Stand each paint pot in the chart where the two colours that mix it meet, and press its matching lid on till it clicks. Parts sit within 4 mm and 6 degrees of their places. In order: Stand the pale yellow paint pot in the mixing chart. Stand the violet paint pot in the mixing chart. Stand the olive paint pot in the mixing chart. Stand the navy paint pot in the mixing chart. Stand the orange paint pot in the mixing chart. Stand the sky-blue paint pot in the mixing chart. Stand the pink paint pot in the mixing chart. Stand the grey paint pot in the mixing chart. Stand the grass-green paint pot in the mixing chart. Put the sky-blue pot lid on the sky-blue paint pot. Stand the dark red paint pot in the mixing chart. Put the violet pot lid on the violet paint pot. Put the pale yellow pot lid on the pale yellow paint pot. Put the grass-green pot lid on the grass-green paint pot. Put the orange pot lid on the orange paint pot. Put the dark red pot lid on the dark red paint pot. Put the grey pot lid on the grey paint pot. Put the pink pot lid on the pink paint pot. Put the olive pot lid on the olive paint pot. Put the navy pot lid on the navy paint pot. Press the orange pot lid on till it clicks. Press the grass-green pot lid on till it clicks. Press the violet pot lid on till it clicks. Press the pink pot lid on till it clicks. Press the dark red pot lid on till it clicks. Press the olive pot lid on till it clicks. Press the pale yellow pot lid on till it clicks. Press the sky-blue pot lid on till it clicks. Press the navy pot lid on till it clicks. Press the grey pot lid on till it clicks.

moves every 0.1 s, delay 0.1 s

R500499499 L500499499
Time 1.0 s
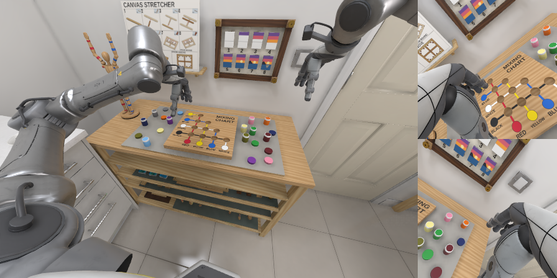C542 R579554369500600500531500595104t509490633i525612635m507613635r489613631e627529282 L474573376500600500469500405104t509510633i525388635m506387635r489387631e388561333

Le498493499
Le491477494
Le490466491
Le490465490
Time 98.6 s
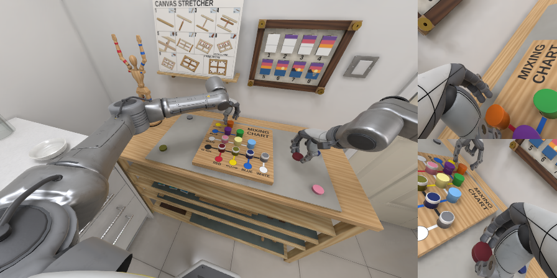C543 R584608344499600502490498600031t514524634i525571635m506570635r489546561e648553252 L531615415502600501428502431057t512487634i526414635m507414636r489457568e435570351

R448499517500498500500t500513498 L469481513500496500500
R447499517500498500500t500513498 L459489519500496500500
R449499517501498500500t500513497 L453496522500496500500r500500501
R449499517501498500500t500513497i500494499 L452499522500496500500e479494496
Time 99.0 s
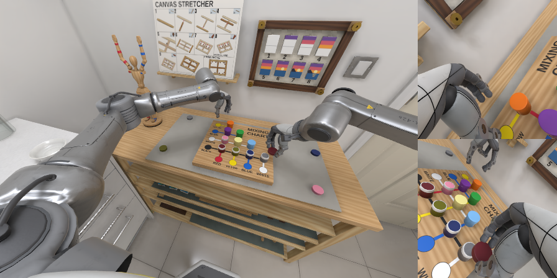C543 R562608352499600502488498599031t514524634i525571635m506570635r489547560e639557272 L517608422501600502432502427056t513486634i526414635m507413636r489457571e428565351

R449499517500497500500t500513497 L453498522500496500500e482494496
R450499517500497500500t500512498 L453497522500496500500
R450499517501498500500t500512497 L454499522500496500500
R450499517501498500500t500512497 L454499522500496500500
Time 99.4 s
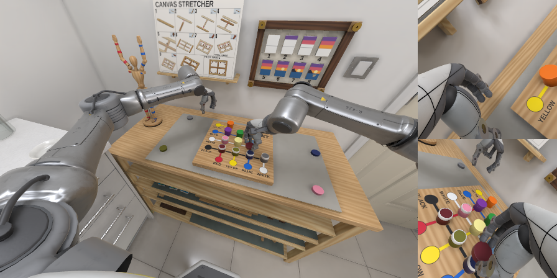C543 R541608360499600501484498599031t514524634i526571635m506570635r489547560e624558290 L497608432501600502436502423056t513486634i526414635m507413636r489457571e419563348

R452500516501498500500t500512497 L454500522500496500500
R456500514501498500500t500512498 L454501522501496500500
R463502512501498500500t500512498 L459508519501496501500
R473507508501498501500t500512498 L469520514500496501500
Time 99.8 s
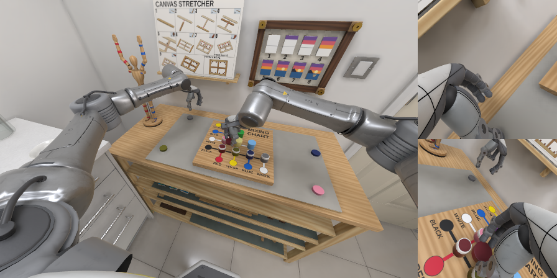C543 R521608367500600502481498598031t514524634i526571635m507570635r489547560e608558303 L478609442502600502441503419056t513486634i526414635m507413636r489457571e414563347

R484508504t500513498 L481527508500496501500e504511500
R495504501t500513498 L492526503501497501500
Rt500512498 L497518500501498500500
Rt500512497
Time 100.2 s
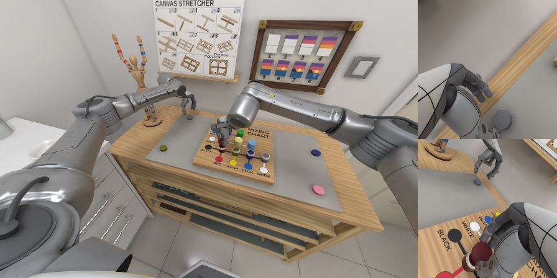C543 R515611369499600502480498598031t514524634i526571635m507570635r489547560e601560306 L471620445501600502445502417056t513486634i526414635m507413636r489457571e413567346

Rt500512497
Rt500512498
Rt500512498
Rt500512498
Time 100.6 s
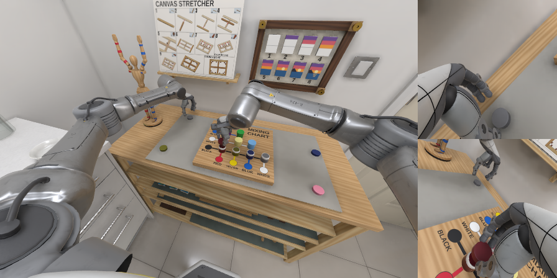C543 R515611369499600502480497598031t514524634i526571635m507570635r489547560e601560306 L470621446501600502445503416056t513486634i526414635m507413636r489457571e413568346

Rt500513498m500494499 L501499498
R502499498t500513498 L502498498
Rt500512497m500494498 L502498498
Rt500512497 L502498498
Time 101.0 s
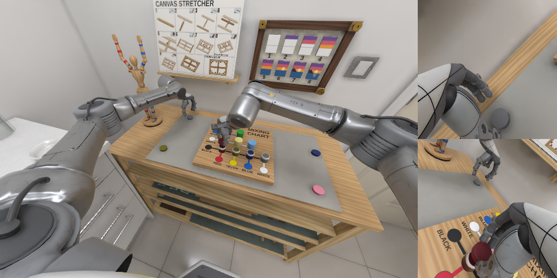C543 R516611369499600502480497598031t514524634i526571636m507571636r489547560e601560306 L471621446501600502445503416056t513486634i526414635m507413636r489457571e413568346

Rt500512497
Rt500512498
Rt500512498 Lt500499500i500501500m500502500
R501504499t500512498 L500507498t501495500i500505500m500505500
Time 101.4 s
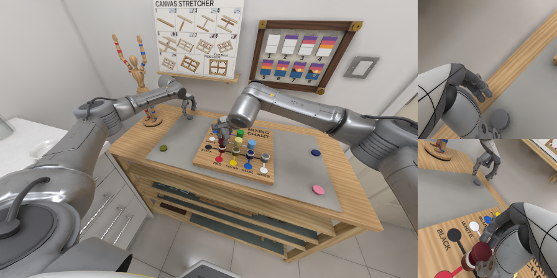C543 R516611369499600502480497598031t514524634i526571635m507570636r489547560e601560306 L471621445501600502445503416056t513486634i526414635m507413636r489457571e413568346

R502511499t500513498 L500518498m500506500
R502514499t500513498 L501522498t501495500i500505500m500506500
R501512499t500513497 L501518498t501496500i500505500m500506500
R501509498t500513497 L500510498t501496500i500505500m500506500
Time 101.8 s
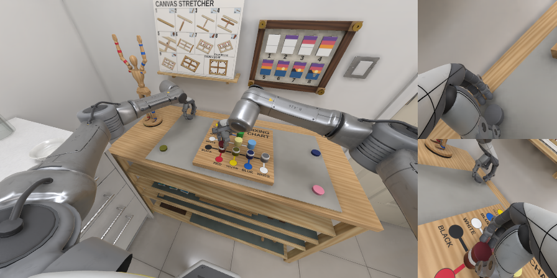C543 R516615369499600502480498598031t514524634i526571635m507570636r489547560e602562306 L471628445501600502445502416044t514480634i526419635m507420636r489457571e414571345

R501506498t500513497 L500503498t501496500i500505500m500506500
R500504498t500512498i498493498 Lt501496500i500505500m500506500
R500504499t500512498 Lt501495500i500505500m500506500
Rt500512498 Lt500498500i500505500m500501500
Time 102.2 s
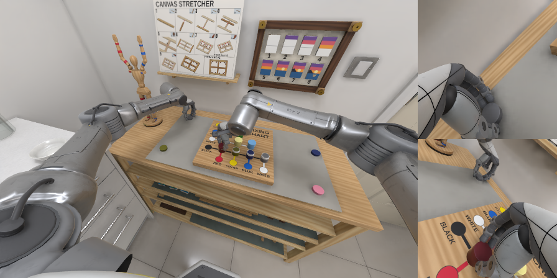C543 R516618369499600503480497598031t514524634i526571635m507570636r489547560e602564306 L471630446501600502445502416035t514478634i526426635m507427636r489457571e414573346

Rt500513497 Lt500499500i500505500m500500499
Rt500513497 Lt500497500i500501500m500503499
Rt500513497 Lt501492499i499502499m500505499r500500499
Rt500513497 Lt501487497i499504498m500506498r500500497
